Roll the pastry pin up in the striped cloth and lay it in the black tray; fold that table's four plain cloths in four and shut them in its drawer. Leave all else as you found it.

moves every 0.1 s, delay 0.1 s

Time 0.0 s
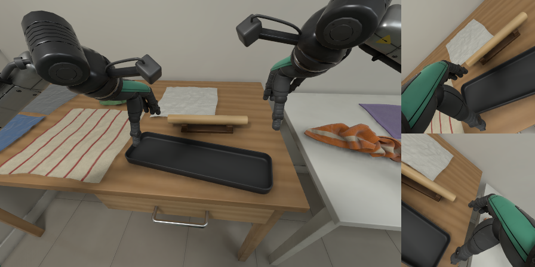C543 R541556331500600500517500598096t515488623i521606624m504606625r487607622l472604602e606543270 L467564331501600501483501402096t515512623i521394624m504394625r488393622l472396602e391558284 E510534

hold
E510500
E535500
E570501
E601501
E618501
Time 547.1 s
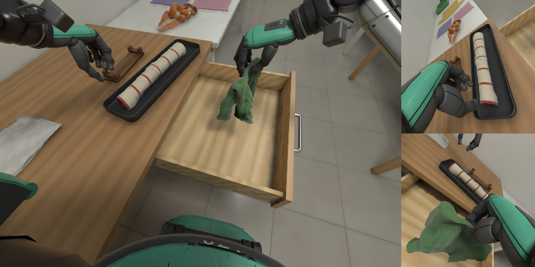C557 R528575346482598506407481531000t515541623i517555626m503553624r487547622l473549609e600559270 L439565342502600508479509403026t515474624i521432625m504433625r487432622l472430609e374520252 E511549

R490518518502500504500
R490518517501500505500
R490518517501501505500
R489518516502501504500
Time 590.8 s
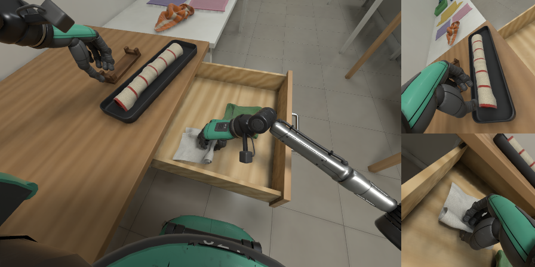C557 R506630320489599503406488531026t515526625i521568626m504568626r487566622l472566610e593586253 L439565342502600508479509403026t515474624i521432625m504433625r487432622l472430609e374520252 E511549

R501500500500500499500
hold
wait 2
R500499499
R501499499500500499500
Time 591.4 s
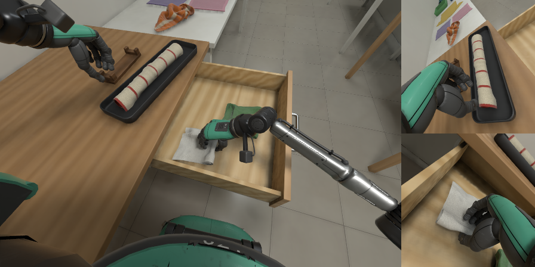C557 R506630320490599503405489531027t515526624i521568625m504568626r487569622l473570609e593585253 L439565342502600508479509403026t515474624i521432625m504433625r487432622l472430609e374520252 E511549

R502500498499500498500
R502500498499500498500
R502499498500500497500
R502499497500500497500e503495503
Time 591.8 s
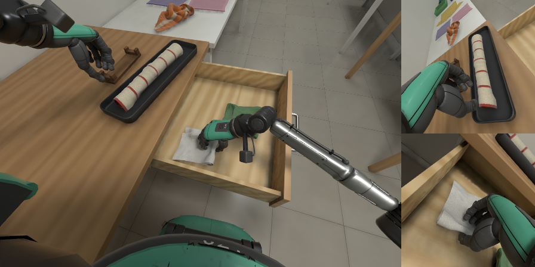C557 R507630319492600502405492531027t515526624i521568625m504568626r487569622l473570609e593585253 L439565342502600508479509403026t515474624i521432625m504433625r487432622l472430609e374520252 E511549

R503499496499500497500
R504499497499500497500
R503499497499500496500
R503499496499500496500
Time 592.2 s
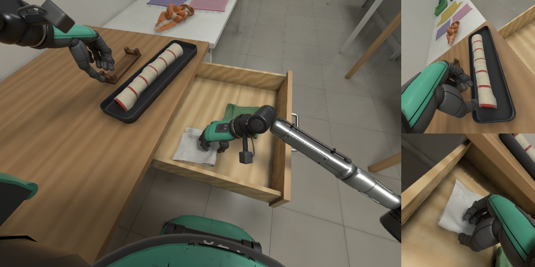C557 R509630318497600501405497531027t515526624i521568625m504568626r487569622l473570609e594584254 L439565342502600508479509403026t515474624i521432625m504433625r487432622l472430609e374520252 E511549

R503499496499500496500
R504500496498500496500
R503500497499500497500
R503499497499500497500
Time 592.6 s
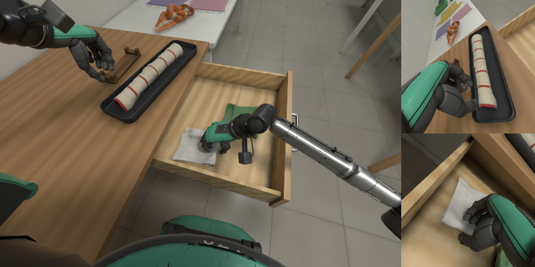C557 R510629316502600499405503531027t515526624i521568625m504568626r487569622l473570609e595583255 L439565342502600508479509403026t515474624i521432625m504433625r487432622l472430609e374520252 E511549

R503499497499500497500
hold
R501500498500500498500
hold
